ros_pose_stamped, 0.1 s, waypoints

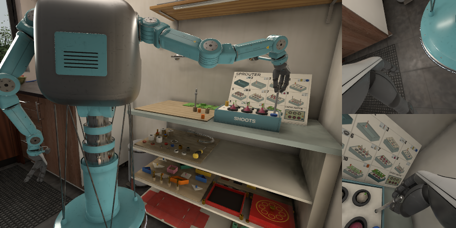R -31 -854 945, 1 0 -100, 38 -93 0, 11, tips 16 33 124, 24 58 125, 7 59 125. L 28 340 444, -54 17 -83, -84 -1 54, 96, tips 15 12 123, 21 -106 124, 4 -106 125. Base. Camera -840 -263 1007, 97 -9 -23, -9 -100 4
right_pose: {position: {x: -0.0309, y: -0.8536, z: 0.9451}, orientation: {x: -0.981, y: -0.193, z: -0.006, w: 0.001}}
right_gripper: {position: 0.0106}
right_thumb: {thumb_x: 0.0158, thumb_y: 0.0327, thumb_z: 0.1241}
right_index: {index_x: 0.0239, index_y: 0.0582, index_z: 0.1255}
right_middle: {middle_x: 0.0068, middle_y: 0.0585, middle_z: 0.1250}
left_pose: {position: {x: 0.0280, y: 0.3402, z: 0.4436}, orientation: {x: 0.663, y: -0.689, z: -0.258, w: 0.142}}
left_gripper: {position: 0.0960}
left_thumb: {thumb_x: 0.0152, thumb_y: 0.0120, thumb_z: 0.1231}
left_index: {index_x: 0.0212, index_y: -0.1057, index_z: 0.1242}
left_middle: {middle_x: 0.0041, middle_y: -0.1062, middle_z: 0.1253}
base: {forward: 0.0000, left: 0.0000, turn_left: 0.000}

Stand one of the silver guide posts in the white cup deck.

right_pose: {position: {x: -0.0304, y: -0.8539, z: 0.9377}, orientation: {x: -0.981, y: -0.193, z: -0.006, w: 0.001}}
right_gripper: {position: 0.0000}
right_thumb: {thumb_x: 0.0170, thumb_y: 0.0416, thumb_z: 0.1217}
right_index: {index_x: 0.0229, index_y: 0.0534, index_z: 0.1240}
right_middle: {middle_x: 0.0065, middle_y: 0.0541, middle_z: 0.1231}
left_pose: {position: {x: 0.0273, y: 0.3397, z: 0.4443}, orientation: {x: 0.663, y: -0.689, z: -0.257, w: 0.141}}
base: {forward: -0.0001, left: -0.0001, turn_left: 0.000}
